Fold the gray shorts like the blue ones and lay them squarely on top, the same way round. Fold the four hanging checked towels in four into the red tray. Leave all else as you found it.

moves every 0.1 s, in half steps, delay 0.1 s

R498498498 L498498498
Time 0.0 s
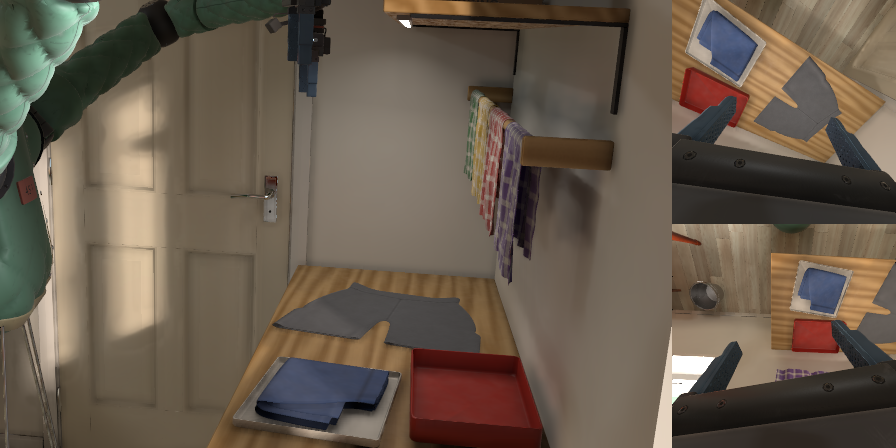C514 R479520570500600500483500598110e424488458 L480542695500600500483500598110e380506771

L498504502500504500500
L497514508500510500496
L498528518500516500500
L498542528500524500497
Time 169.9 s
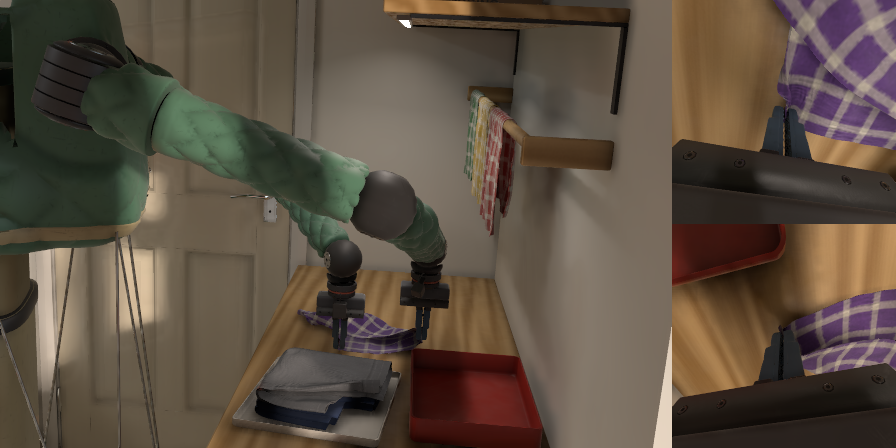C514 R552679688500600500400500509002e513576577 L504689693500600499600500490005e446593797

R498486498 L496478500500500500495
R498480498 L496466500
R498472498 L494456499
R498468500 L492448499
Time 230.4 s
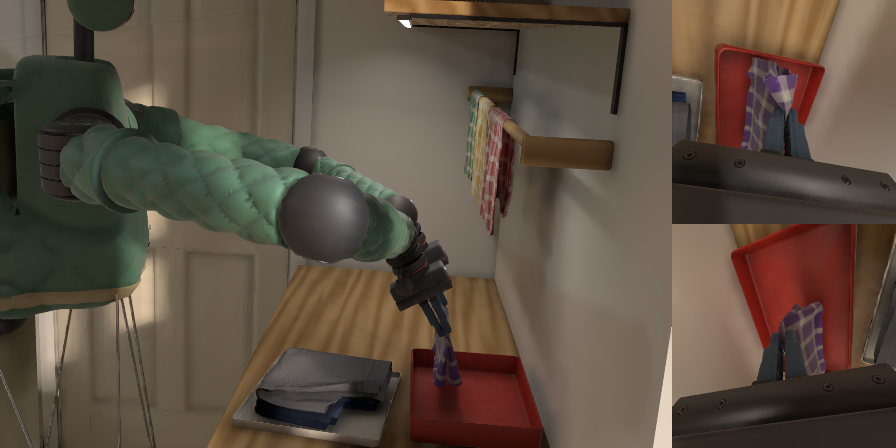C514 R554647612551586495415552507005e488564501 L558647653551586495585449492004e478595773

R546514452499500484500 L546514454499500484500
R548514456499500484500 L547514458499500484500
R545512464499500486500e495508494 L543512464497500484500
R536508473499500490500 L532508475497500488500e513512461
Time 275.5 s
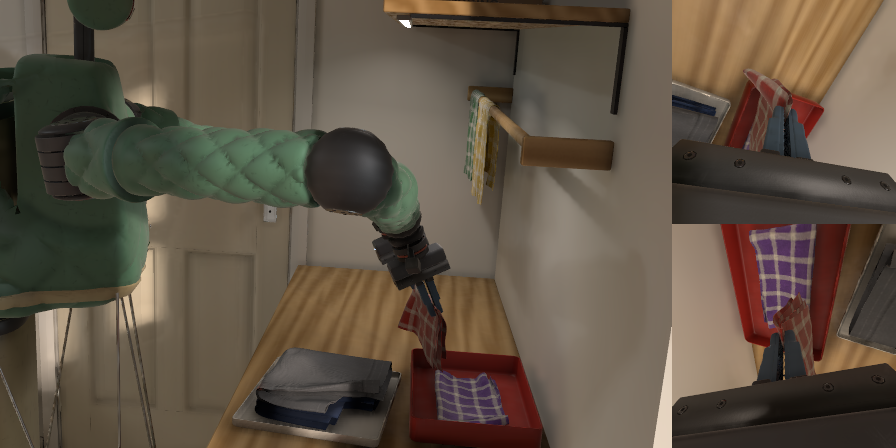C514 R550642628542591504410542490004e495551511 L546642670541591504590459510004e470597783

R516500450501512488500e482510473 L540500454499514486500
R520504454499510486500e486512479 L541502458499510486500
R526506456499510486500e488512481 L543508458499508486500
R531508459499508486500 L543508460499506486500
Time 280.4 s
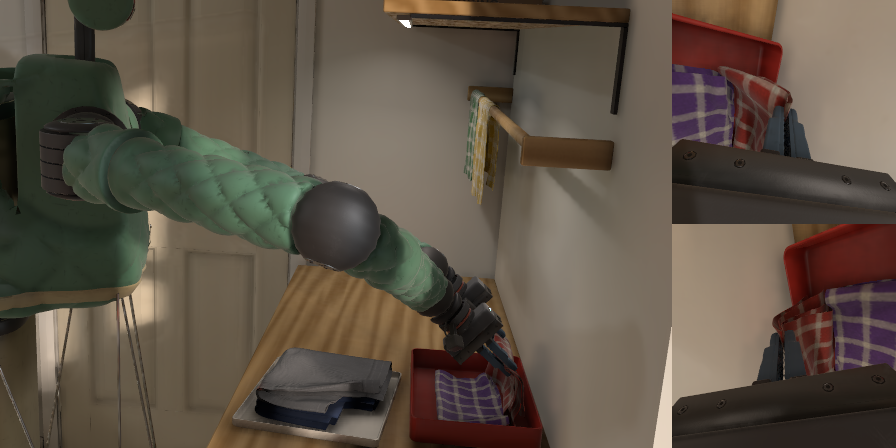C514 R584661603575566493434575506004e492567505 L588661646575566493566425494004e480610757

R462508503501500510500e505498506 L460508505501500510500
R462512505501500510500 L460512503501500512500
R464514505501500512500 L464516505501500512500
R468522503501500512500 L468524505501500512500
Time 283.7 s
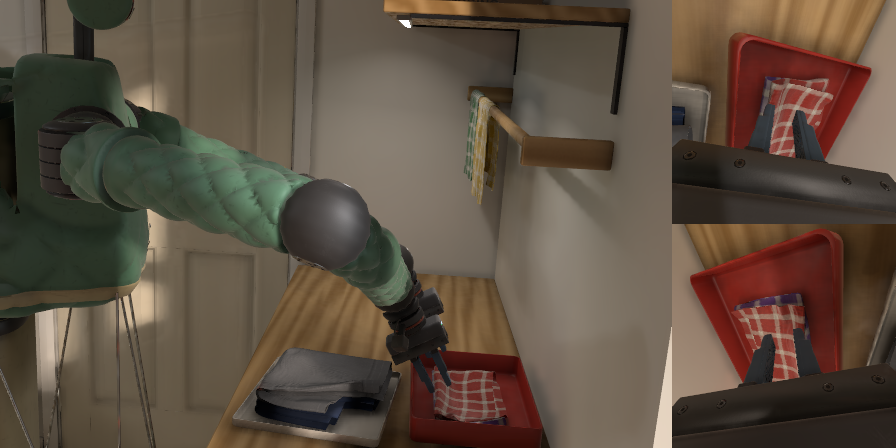C514 R551671606548587496413549508026e489566501 L555671649549587495587451492026e475612766

R486462505500500498503 L487462507498500498503e503486508
R484454505 L485454509
R485454507 L483456510
R486464505 L487464507
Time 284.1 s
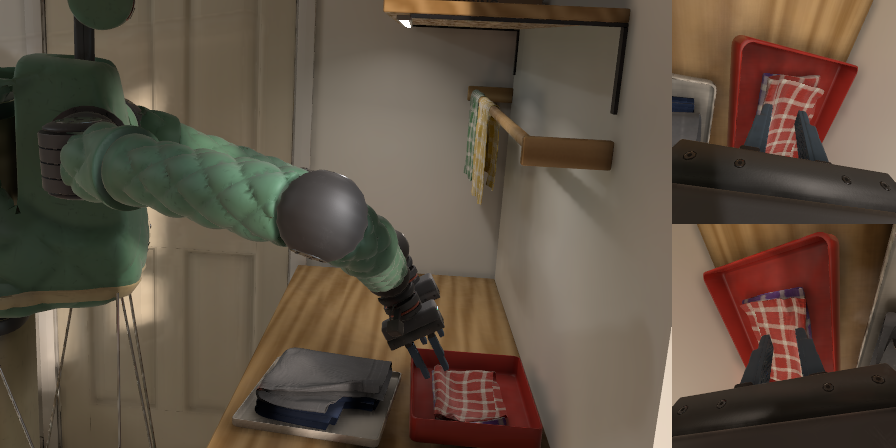C514 R549663607549587496413549508029e487563500 L553663650549587495586450492029e475608769

R490474505500500498500 L492474505
R494484503 L494486503
L496494500
hold
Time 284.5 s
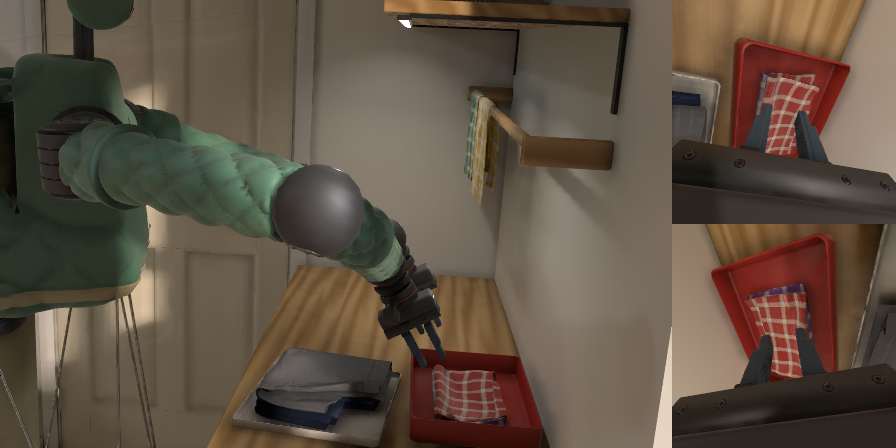C514 R547659607550587496414550508029e487561499 L551659651549587495586450492029e475606770

hold
hold
Re504518502
Re498536498 Le503504492
Re495546494 Le503506492
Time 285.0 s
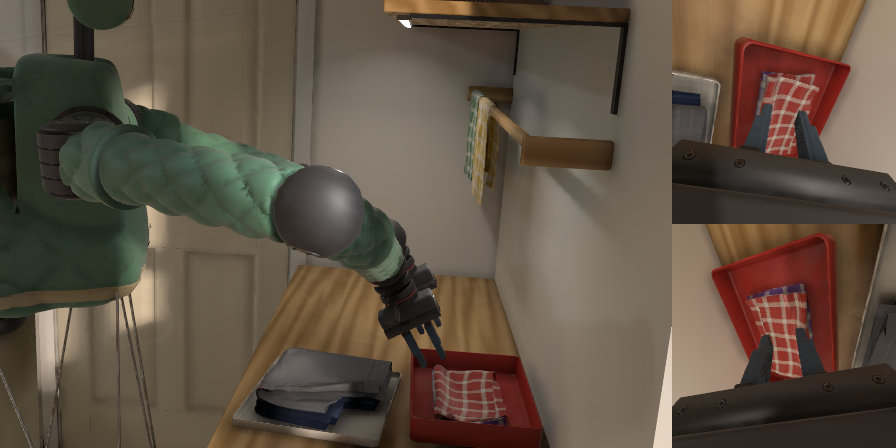C514 R548659607550586496414550508029e486562498 L552659651549587495587450492029e475606770

Re494548495
Re494548497
Re494544497
Re494540497
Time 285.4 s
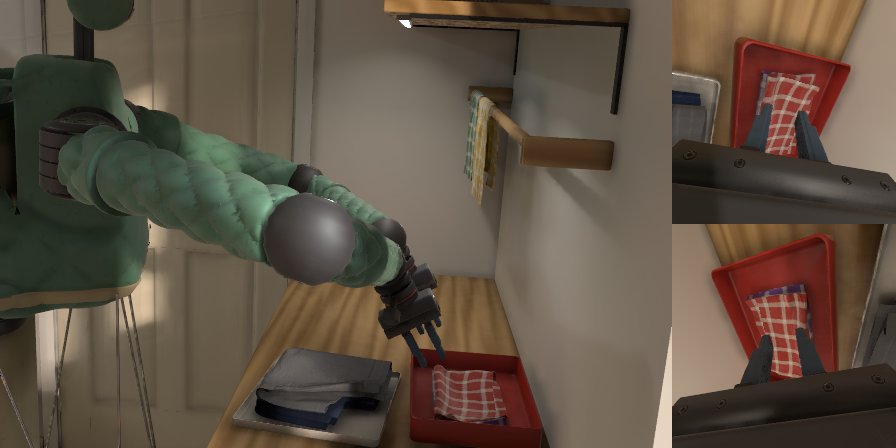C514 R548659607550587496414550508029e484571496 L552659651549587495587450492029e475606770

hold
hold
hold
R497488510500500498500 L497488512500500496500
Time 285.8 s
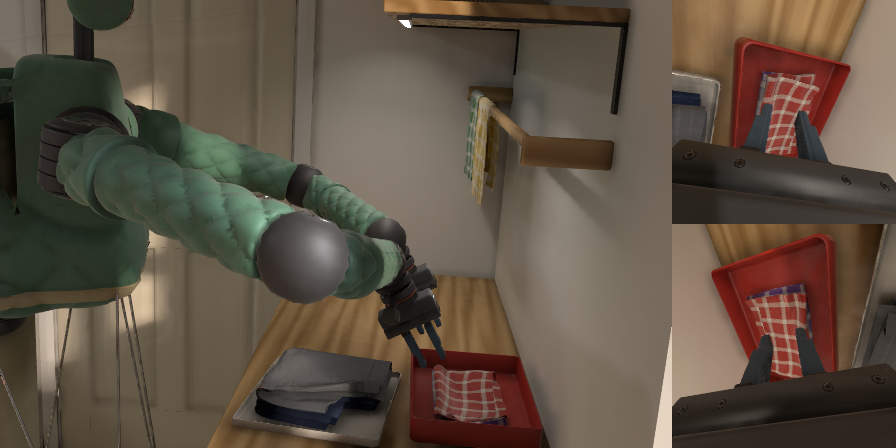C514 R548659607550587496414550508029e482575495 L552659651549587495587450492029e475606770

R496476522499500494503 L496476524499500492503
R493462537499500490500 L493462541499500490500
R492450547499500486503 L492452551499500488504
R491442555497500484500 L491444559499500484500
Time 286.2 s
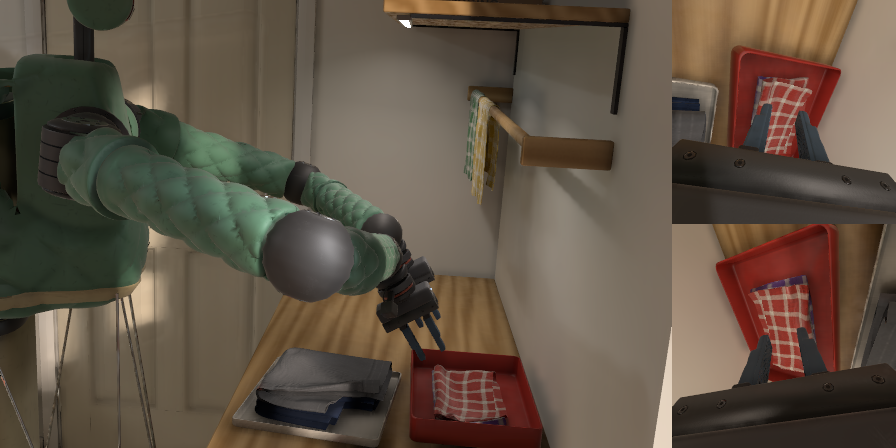C514 R547655611553585496416553508032e484575497 L551655655553585495584447492032e473604775

R491438561497500484500 L491438563498500482500
R491440559499500484500 L493438563499500484500e469472555
R493438559498500482500 L494436565499500484500e467470555
R493438559498500482503e541484555 L493440563499500484503e464476551
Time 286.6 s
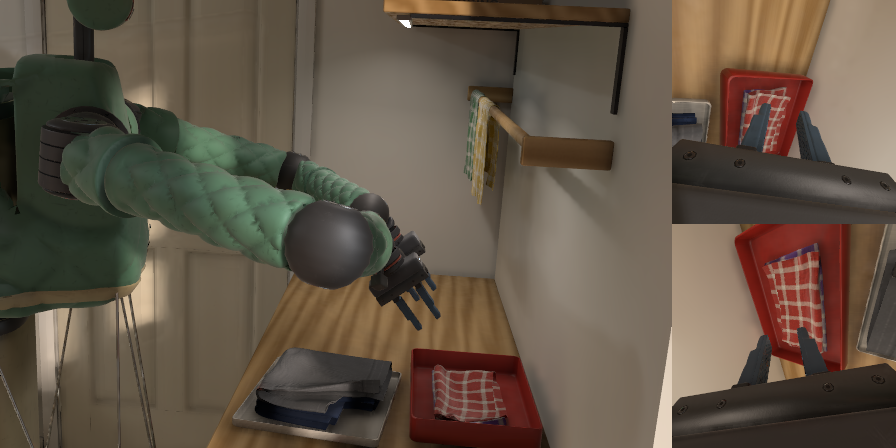C514 R546643623562578494422563507033e491573505 L550643668563578494577437493033e466599788

R495440561499502484504 L495440563499500484504
R497438560499500484500 L498436564498500482500
R495438563498500482500 L496438567498500482500
R497436560498500482500 L496438565498500482500
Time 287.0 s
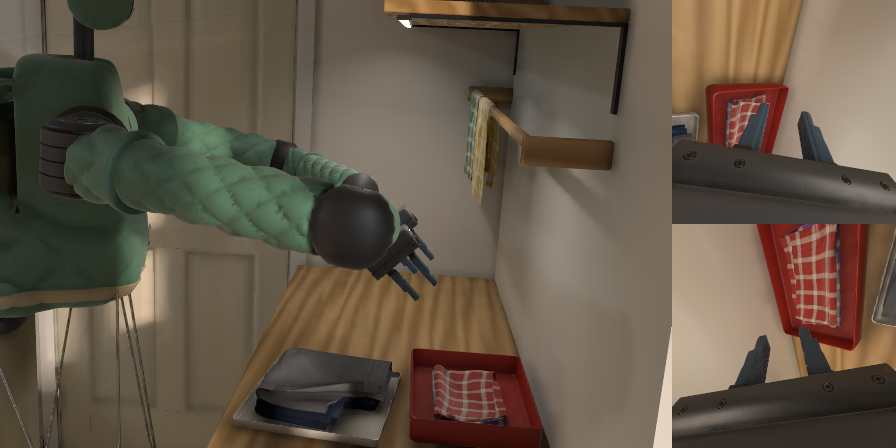C514 R545631635571570493430571506037e499570515 L549631681571570493569428494037e457594800

R497436562498500482500e538476569 L498436564499500484500
R499436560499500484503 L502438564499500484503e456476544
R501436560499500484500 L504438564498500482500
R503438558499500484500 L503436562498500482500
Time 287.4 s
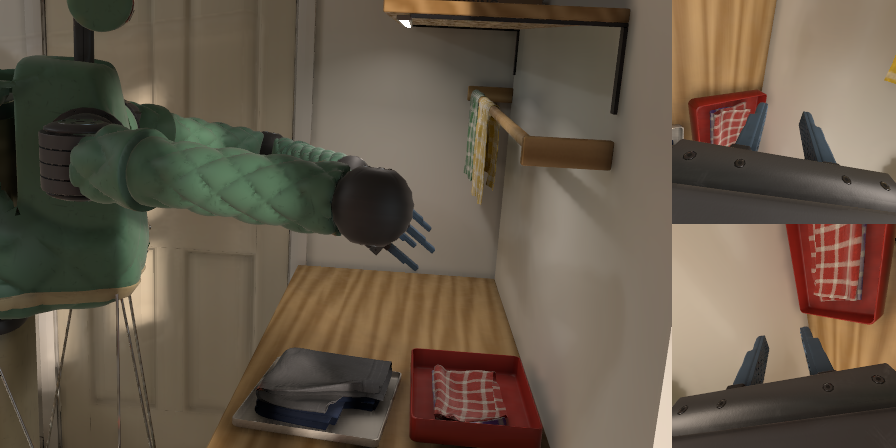C514 R545618648579560493440580505040e506564528 L549618695579561492560421494040e447589811

R503440560498500482500 L503440562499500484500
R505436562498500482500 L506436564499500484500
R505440560499500484500 L506438564499500484500
R507440560499500486500 L506440564499500486500
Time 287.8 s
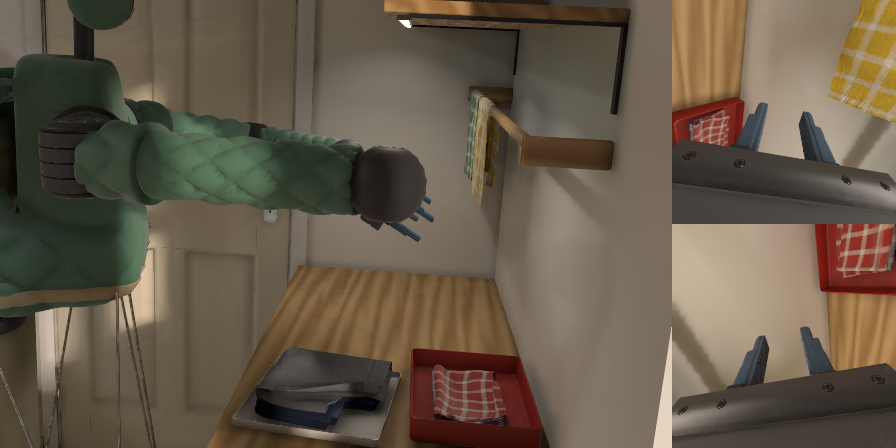C514 R547605661586550492450586504040e512559542 L551605709586550491550414495040e436585820

R505440562499500486503e518474571 L508442566499500486503e456476528
R506440564499500486500e517468575 L508438568499500484500
R506440564499500484500 L506438566499500484500
R507440562499500484500 L506440566499500486500
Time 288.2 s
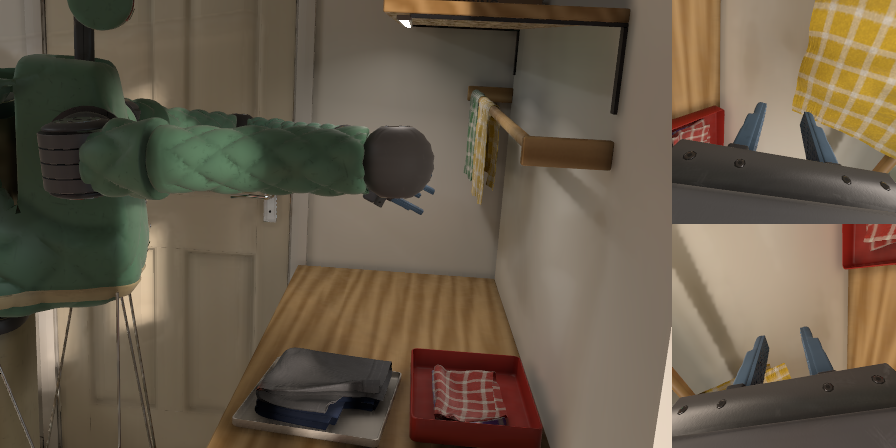C514 R548593675591541491459591503043e516552556 L553593723591541491541409496043e425579827

R507436562499500484500 L508438566499500486500
R507440558499500486500 L507440562499500486500
R507438558501500486500e505472562 L507436558501500484500
R507436556501498486500e502468564 L507436556501498484500
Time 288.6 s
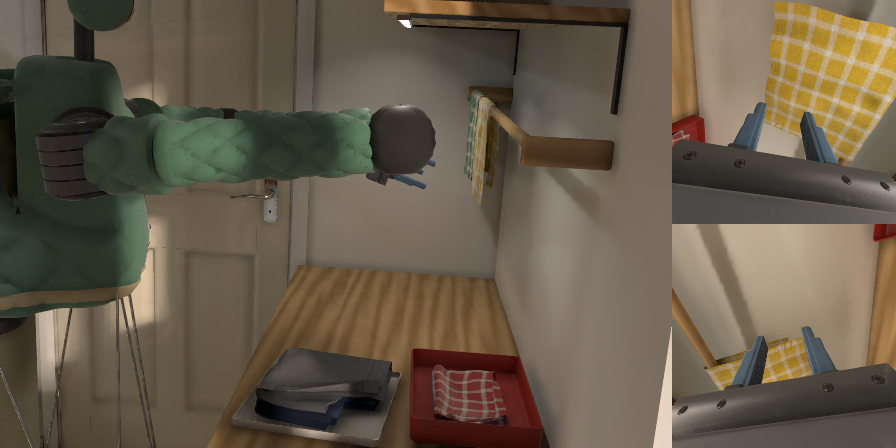C514 R550581689595531490469595502043e518546570 L555581738594531490531405498043e414576832

R504436552499500484500e499466562 L507434554499498484500
R506436548499500484500 L506434550499500486500
R506430546499500486500 L508430545499500486500
R513428539499500486500 L515428539499500486500
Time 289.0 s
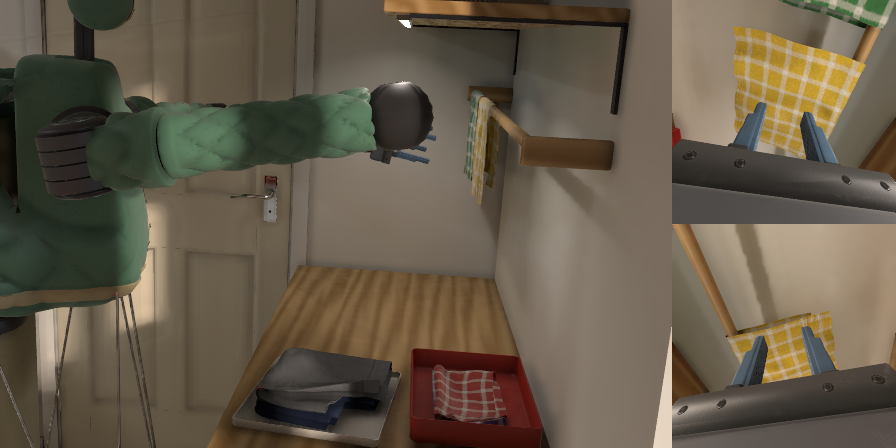C514 R552568701597520491480598502043e517538582 L557568750597521491521402498043e407574835

R521428532499500488500e493468539 L523428534499500486500
R528430528499498488500e493468533 L528428528499500488500
R532430523499498488500e492472529 L530430523499500490500
R525446516499500492500e496486522 L525444514499500492500
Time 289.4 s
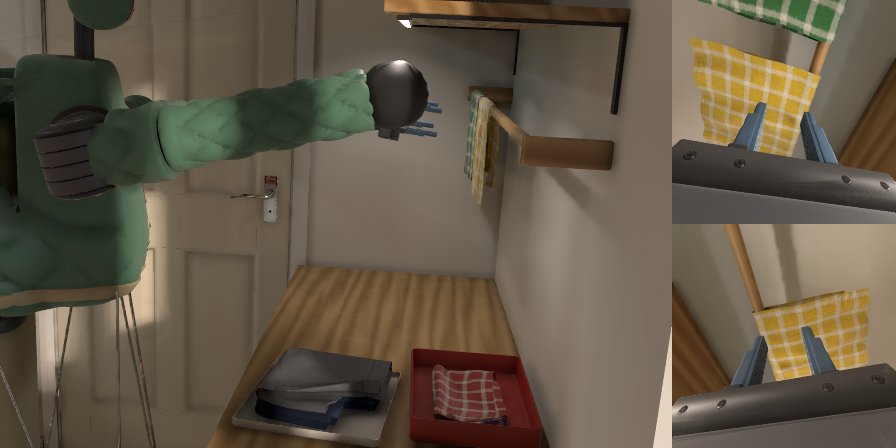C514 R557553709599512490488599500043e516530589 L561554758599512490512401499043e406571835

R517462509501500494500e498494520 L517462509499500494500
R506478505 L506476505
L500490500
hold
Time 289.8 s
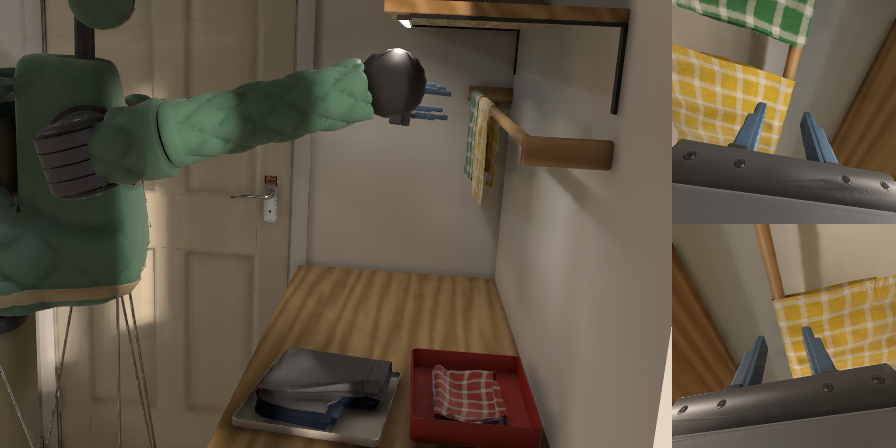C514 R561546712599507491493600501043e515526591 L566546761599507490507400500043e408569835

hold
hold
hold
R497496494 L497496494
R497496492 L497496492
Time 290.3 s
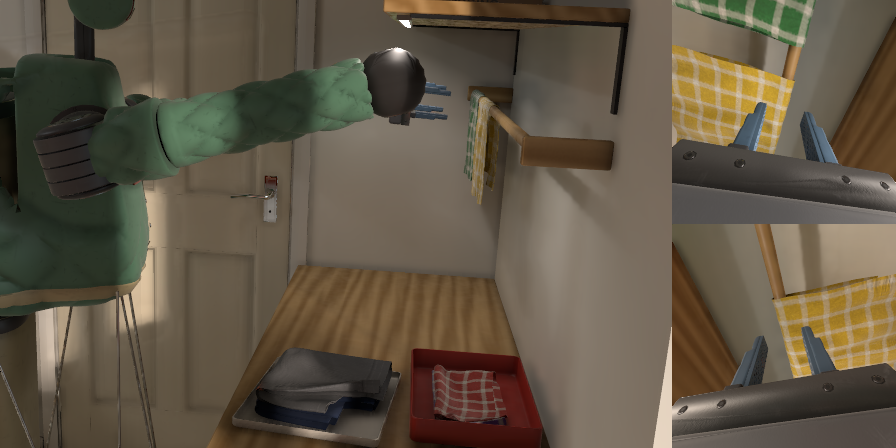C514 R561545712599507491493600501043e515526591 L566546761599507490507400500043e409569835

R497496492 L497496492
hold
R498498496
hold
L500496496500500498500
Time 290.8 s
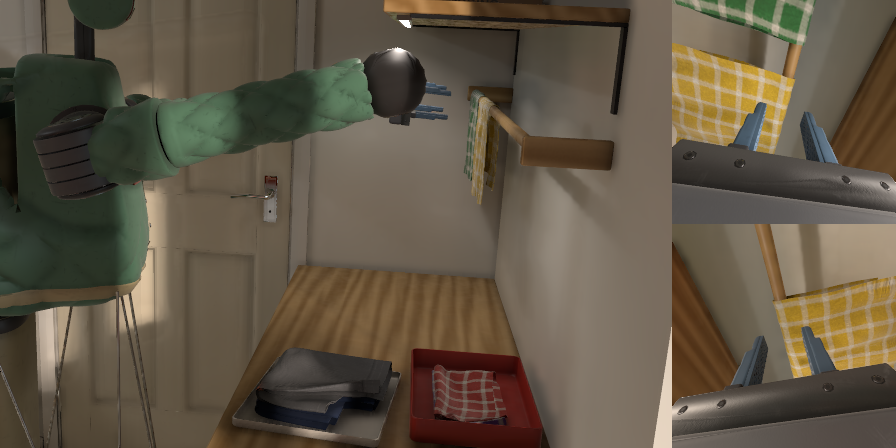C514 R561545711599507491493600501043e515526591 L566546760599507490507400500043e409569835

R502496496 L504502496499500494500
R508496495500500502500 L510508495499500488500
R515496493 L517514492498500480500
R519496492500500504500 L525518492498500474500
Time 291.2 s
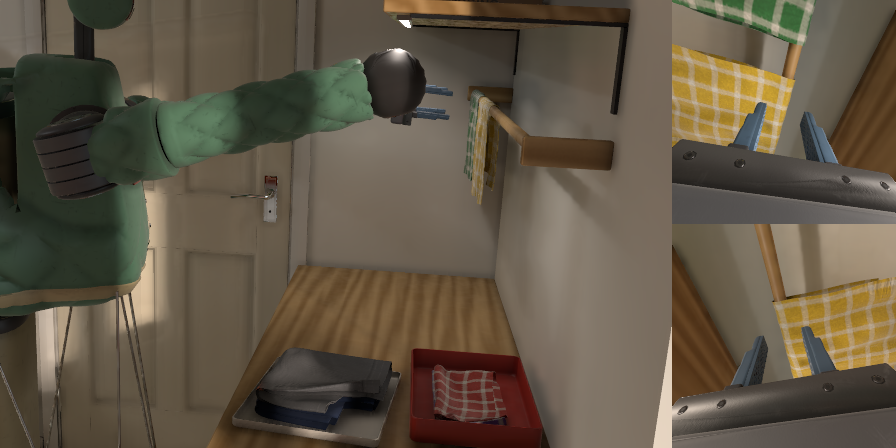C514 R563545711599508491492600501043e515526590 L567547760600501490502400500043e410572834

R525496492500500504500 L529518491497500468500
R529496491501500506500 L532514493497500466500e537606467
R531496491 L531508491497500464500e542618456
R530496493500500504500 L532500493499500464500
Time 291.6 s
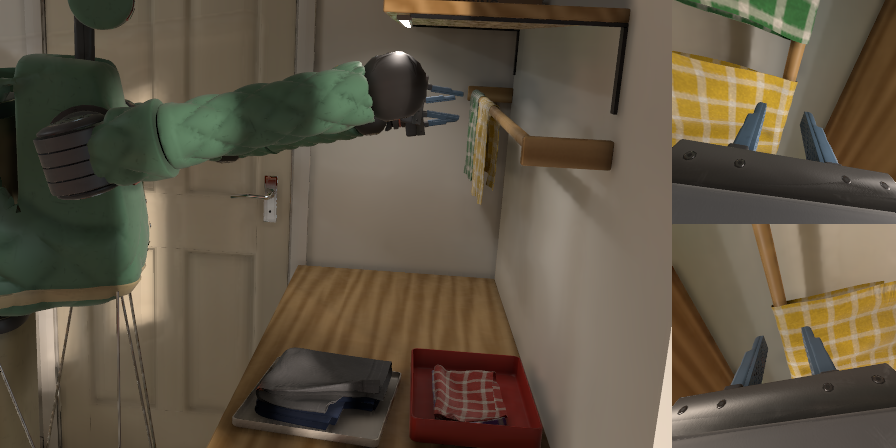C514 R569545710599511490489599501043e515527589 L574551759597480490480402503043e415589830

R530496493500500504500 L532496493497498466500
R532498493e503510508 L532492493497498470500
R536500493 L532488493498500478500
R536500493 L534482495499500484500
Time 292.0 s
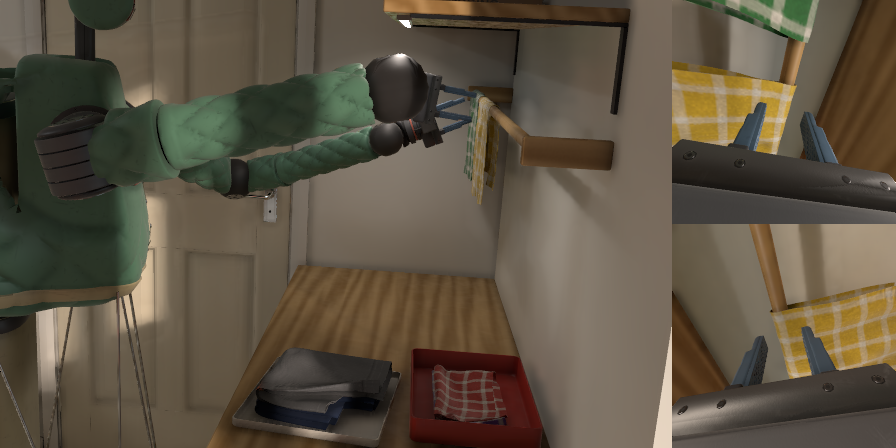C514 R576546709599513490487599501043e515528588 L582551758591459491459409504043e424612818

R534502493 L532480497499498490500
R532502493 L528482496499498494500
R528500494 L524478494
R522500494 L520480494
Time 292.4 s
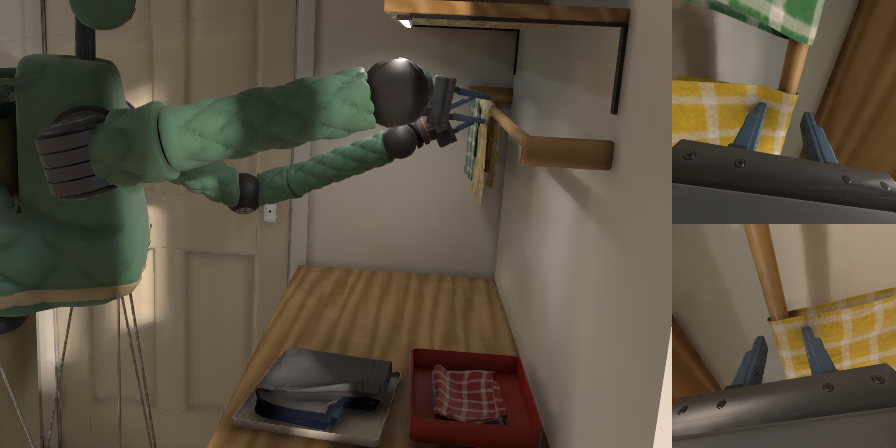C514 R584547708599513490487599501043e516529588 L588548758588453491453412504043e431621809

R516500495 L514484495
R510500497 L508488497
R504498498500500502500 L504490498
hold
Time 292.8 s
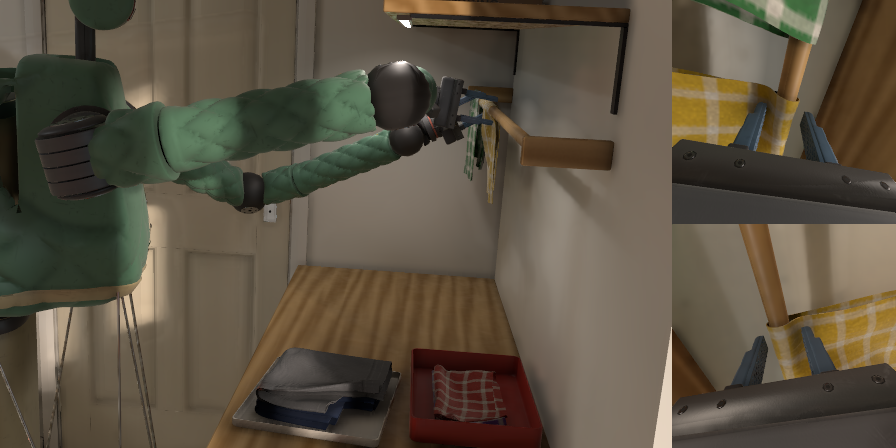C514 R587547708599513490487599501043e516531587 L592546758588453492453412504043e435620807

R498496496
hold
hold
hold
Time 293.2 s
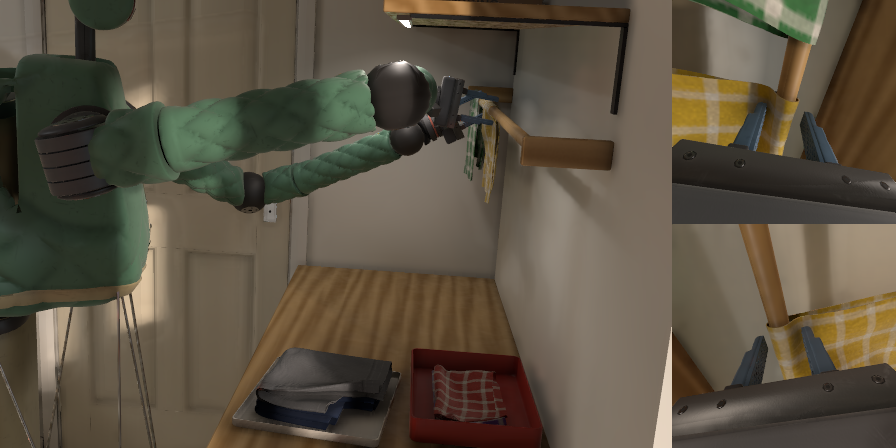C514 R588547708599514490486599501043e516531587 L592546758588453492453412504043e436620807

hold
L496494496
hold
hold
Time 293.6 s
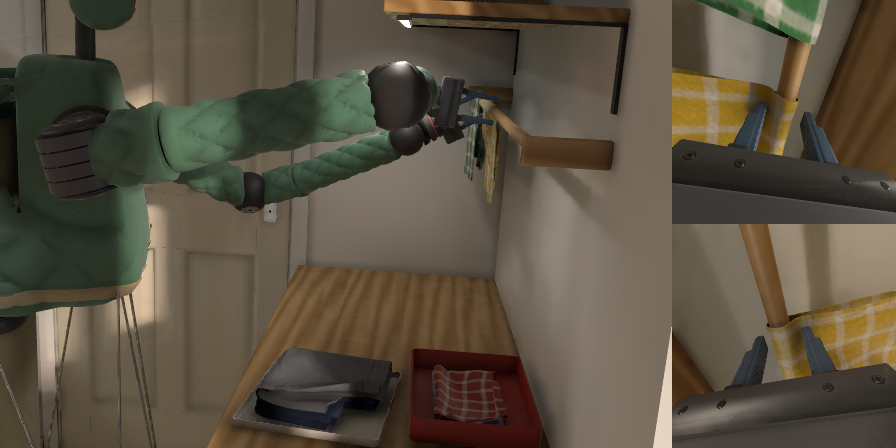C514 R588547708599514490486599501043e516531587 L592546758588453492453412504043e435619807

hold
hold
hold
hold
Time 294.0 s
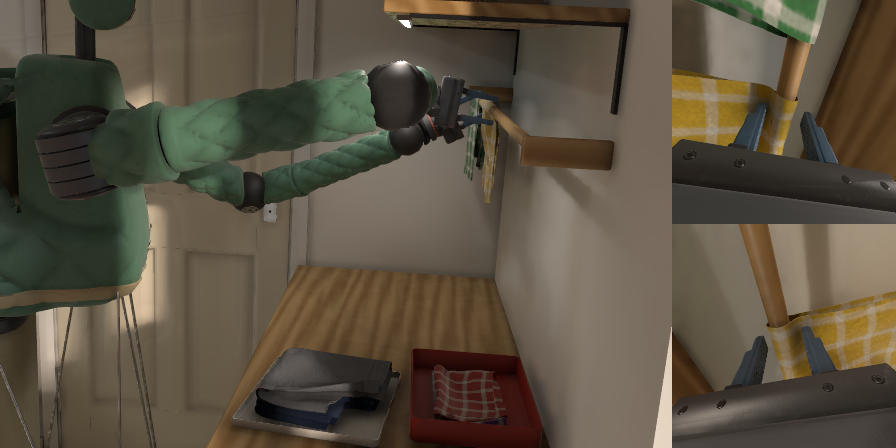C514 R588547708599514490486599501043e516531587 L592546758588453492453412504043e435619807

hold
hold
hold
hold
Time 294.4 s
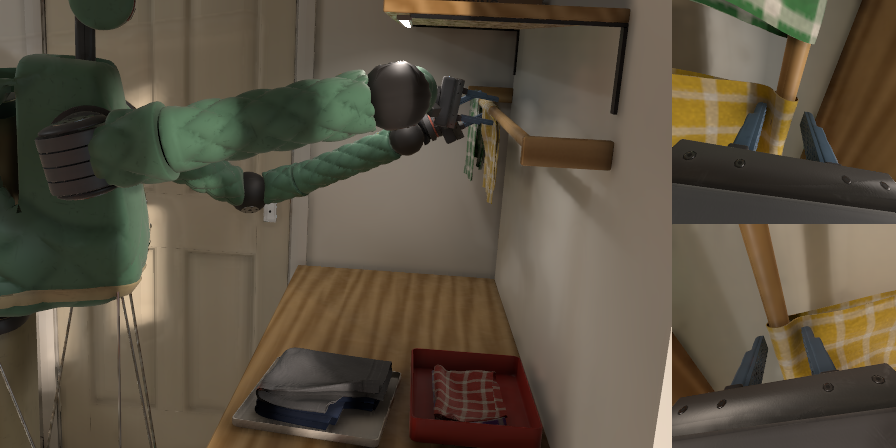C514 R588547708599514490486599501043e516531587 L592546758588453492453412504043e435619807

hold
hold
hold
hold
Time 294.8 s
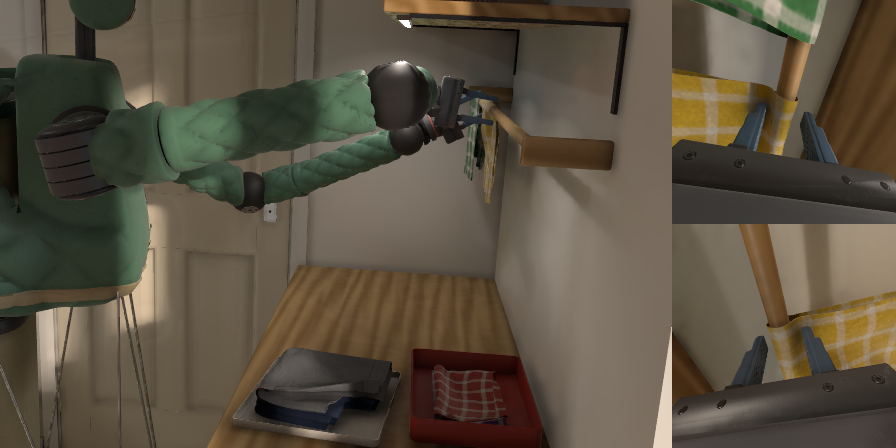C514 R588547708599514490486599501043e516531587 L592546758588453492453412504043e435619807

hold
hold
hold
hold
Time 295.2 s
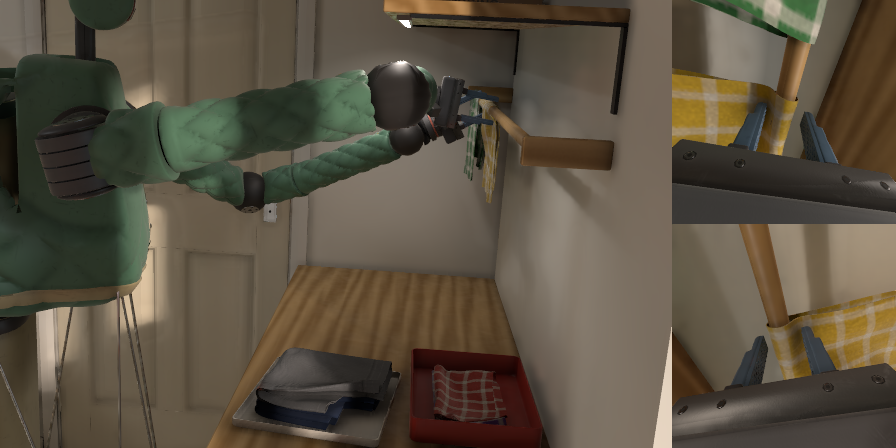C514 R588547708599514490486599501043e516531587 L592546758588453492453412504043e435619807

hold
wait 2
R498496496502500500495 L498494496500500500495
L498496496
R498496498500500500495 L496500498500500500490
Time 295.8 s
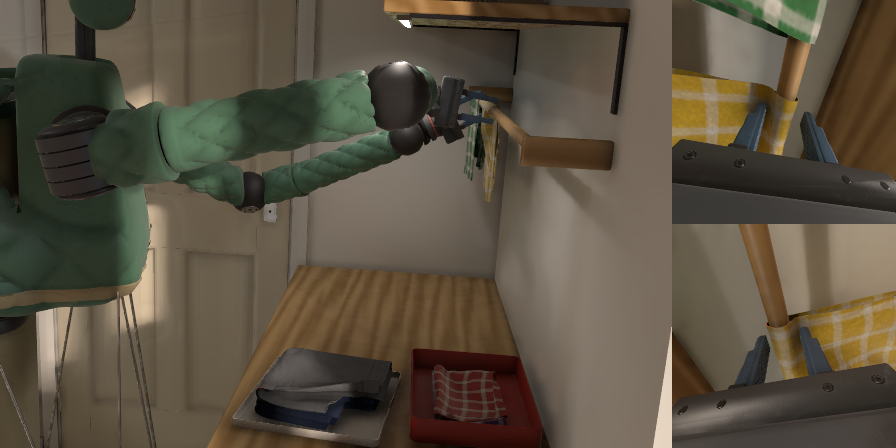C514 R588547708599514491486599501038e516531587 L592546758588453492453412504043e435619807

R500496498 L496502498
Re501504512 L496502498500500500494
L496500496
R498496496 L496500496
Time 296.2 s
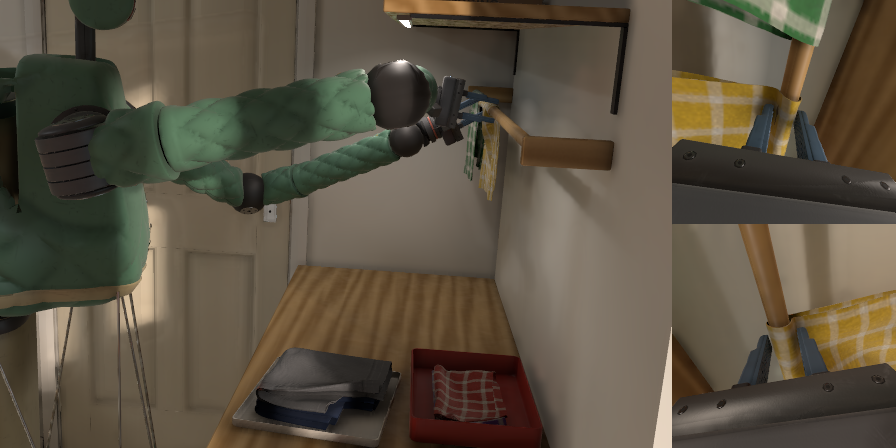C514 R588547708599514491486599501032e516530587 L592547758588453492454412505027e435620807

L498498496
R500496496500500500497
L502496496
L502494496
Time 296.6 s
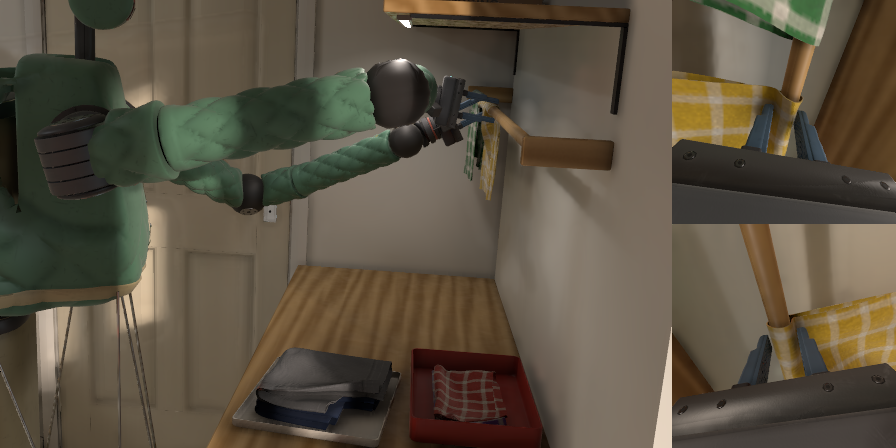C514 R588547708599514490486599501030e516530587 L591548758588453492453412505027e435621807

R500498498 L504494496
L506494495
L506494495
L506494495
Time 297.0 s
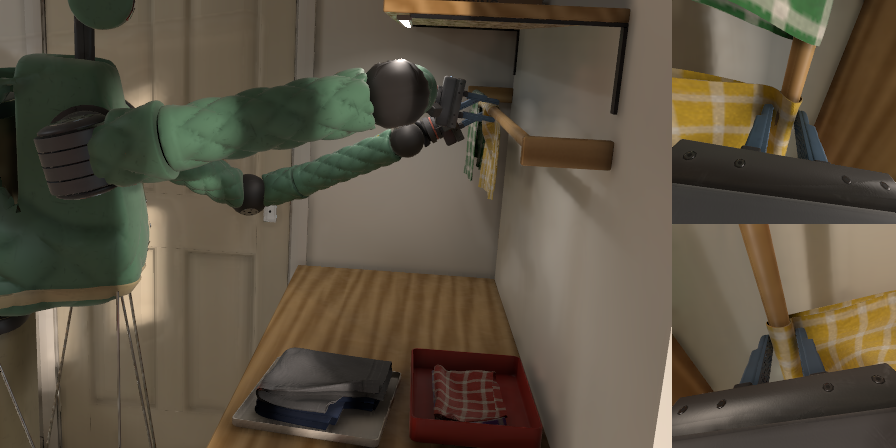C514 R588547708599514490486599501029e516530588 L592547758588453492453412505028e436621806

R500498496 L506494495
L508492495
R500498496 L508492497
L508494497
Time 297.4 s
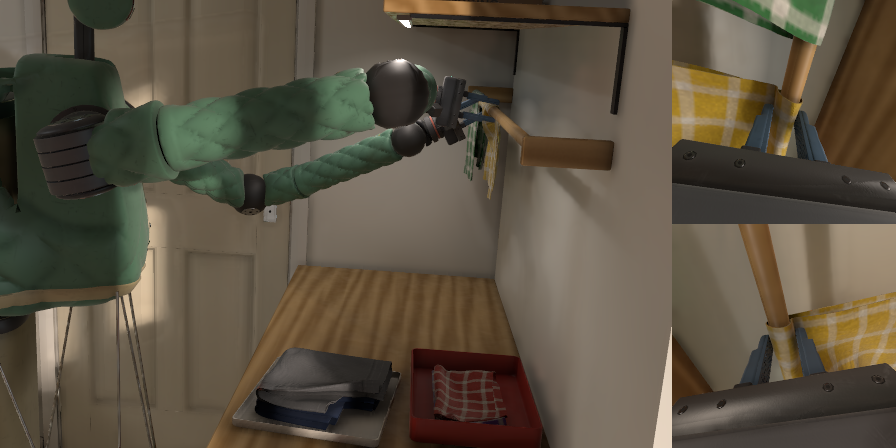C514 R588547708599514490486599501029e516530588 L593547757588453492453412505027e436621806

R500496496 L504494498
hold
L502496498
hold
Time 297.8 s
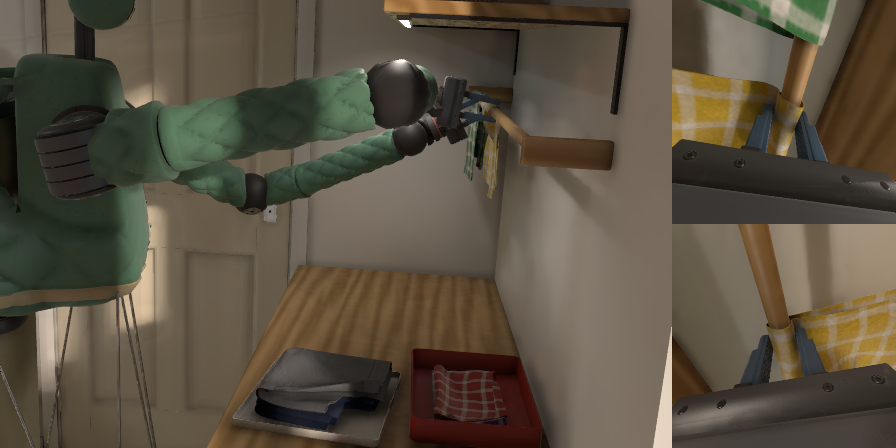C514 R589547708599514490486599501029e516530588 L594546757588453492453412505027e437620805

hold
hold
L500496496
R498496496500500498491 L498496496500500500493
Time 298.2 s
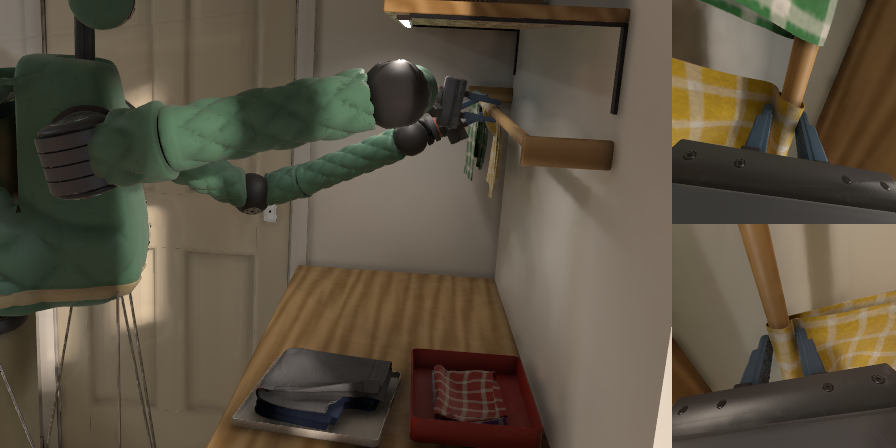C514 R589547708599514490486599501029e516530588 L594546757588453492453412505028e438620805

hold
L494494497
R498496496 L494496497
R496496496 L492496499
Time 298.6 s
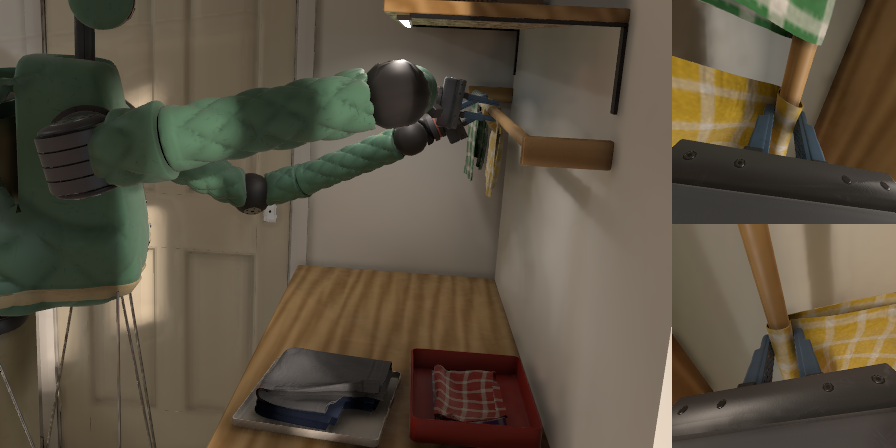C514 R589547708599514490486599501024e516530588 L594546757588453492453412505024e437620805

R494496497 L490498497
R490494497 L488498497
R488494497 L486500497
R486494499 L486500497e502508496
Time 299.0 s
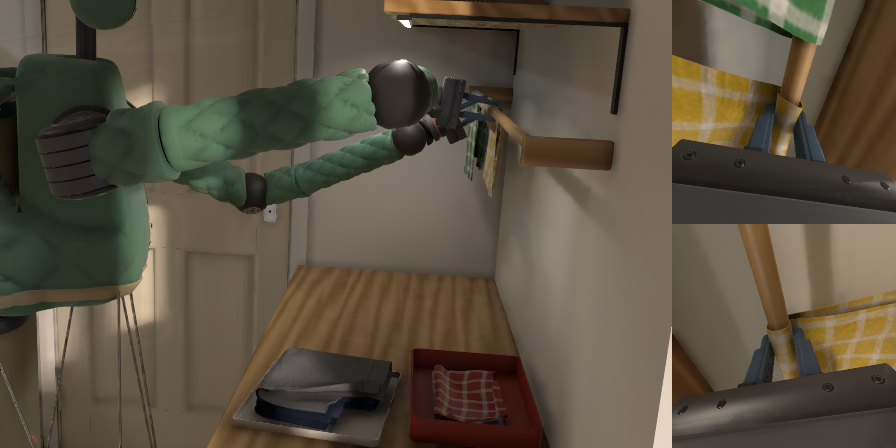C514 R588547708599514491486599501024e516530587 L593546757588453492453412505024e437620806

R484494499 L486500497e502508496
R484494499500500500490 L486500497500500500490e503512492
R486494499 L486500497e503516488
R486494499 L486500497
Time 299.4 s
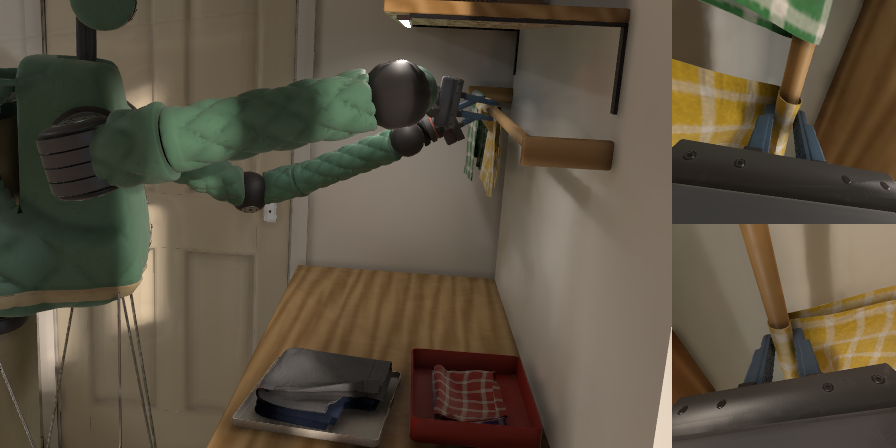C514 R587547708599514491486599501024e516530587 L592547757588453492453412505024e435619808

R482494500 L488498499
R480494500 L486500499
R478494500 L484500499
R478494500 L482502500
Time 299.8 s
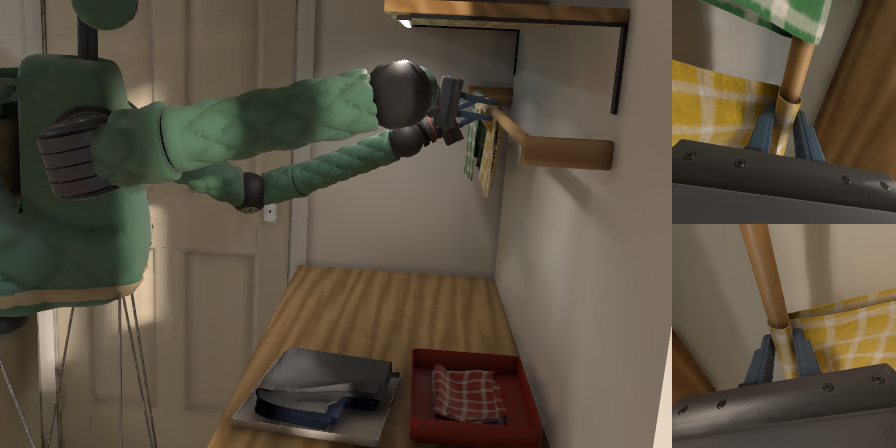C514 R587547708599513491487599501024e516530587 L592547757588453492453412505024e434620808

R478494500
R478494500 L486500499502500500490
R486494499500500500490 L496496496502500500493
R500498496500500502493 L500502496500500500493
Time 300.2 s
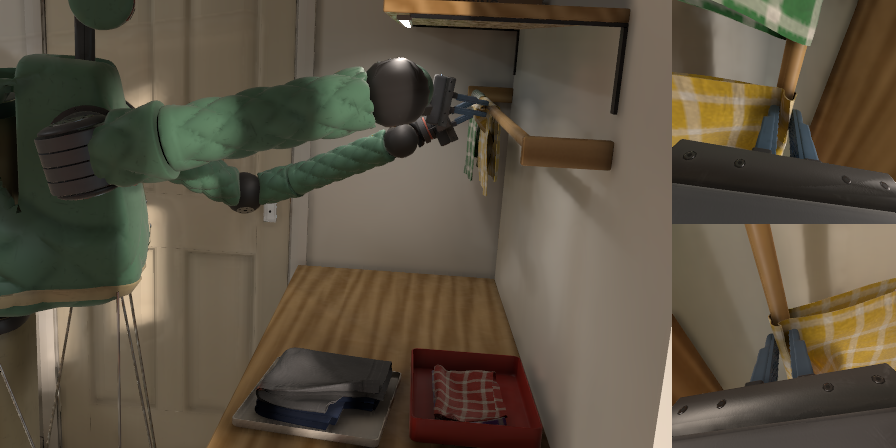C514 R583546709599513491487599501014e516529588 L588548758588453491453412504011e432620809

R500500496500500502493 L499502494500500500495
R496498496500500500494 L495502494
R490496497500500500495 L492500497
R488494497 L492500499
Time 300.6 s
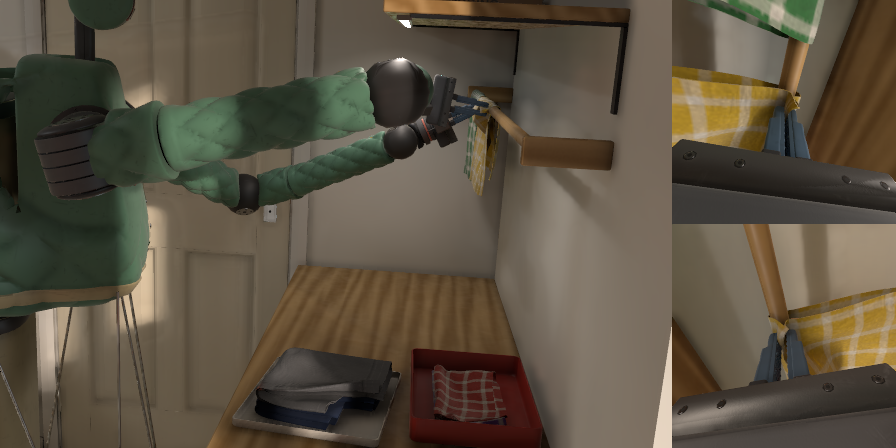C514 R583547708599514491486599501008e516530587 L588549758588453491453412505002e432621809

R486494497 L490496499
R484494499 L486498499
R484494499 L484500499
R486494499 L486500497
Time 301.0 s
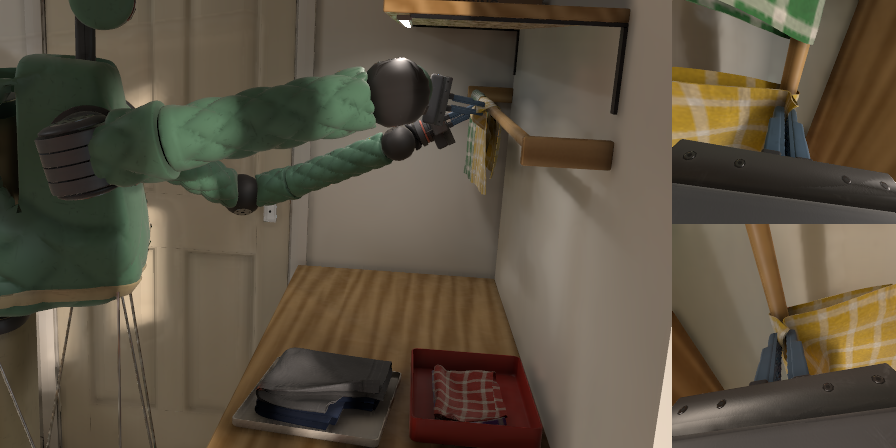C514 R580546709599514491486599501008e516529587 L586550758588453491453412504002e430622810

R490496497 L490500497
hold
L498496496
hold
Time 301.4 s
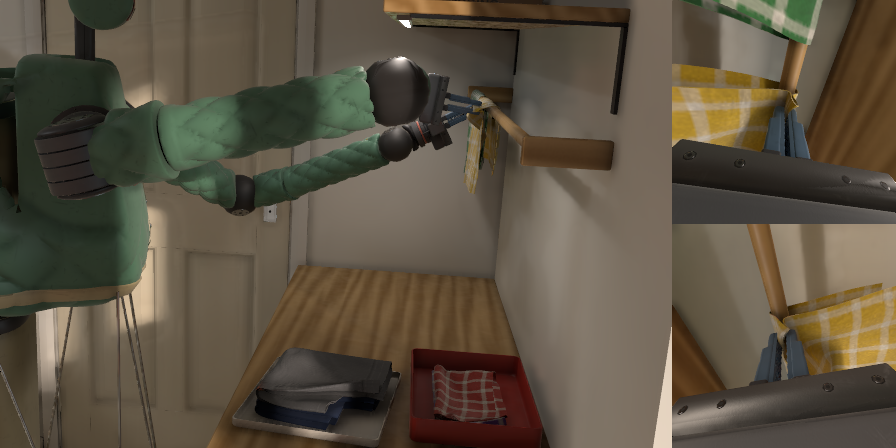C514 R579546709599514491486599501008e516529587 L585550758588453491453412504002e429622810

hold
hold
hold
hold
